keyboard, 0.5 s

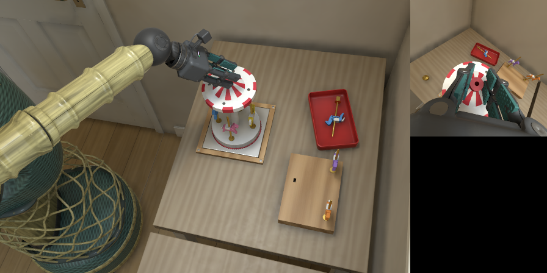R -70 881 692, 68 72 14, 20 0 -98, 27. Camera 1177, -13 86 50, 99 15 0

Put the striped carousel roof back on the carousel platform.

> d2 f16 w8 x27
